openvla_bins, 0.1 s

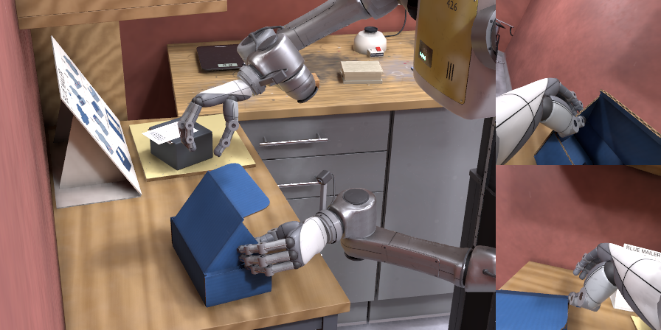R -83 -36 1530, -21 98 5, -97 -20 -17, 35, tips 14 25 134, 25 76 135, 7 76 135, -12 77 131. L -1 155 1423, -96 21 16, 8 -34 94, 1, tips 18 -46 132, 25 -63 135, 7 -61 137, -11 -61 131. Base. Camera 911, -1 -88 -47

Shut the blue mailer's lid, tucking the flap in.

132 132 121 141 123 124 81 128 130 128 128 128 128 128 128 128 128 128 128 128 128 128 128 128 128 0 128 128 128 128 128 128 128 128 128 128 128 128 128 128 128
